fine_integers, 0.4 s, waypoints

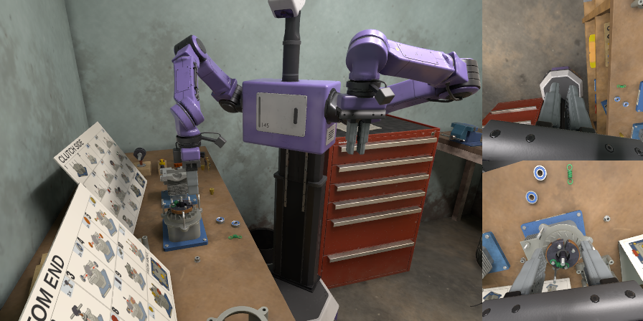R 531 -83 169, 0 0 -100, 72 69 0, 53. L 419 330 318, 1 0 -100, 48 -88 0, 13. Base. Camera 1124 463 534, -79 -50 -34, -53 85 -1
53129,-8322,16871,12281,28887,53,5303,41867,32994,31803,-30458,-7696,-92,1307,0,0,0

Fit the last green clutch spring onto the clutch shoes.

49809,-1259,15136,378,31428,-23,5305,42044,32903,31784,-30398,-7917,-36,1307,8,0,-16
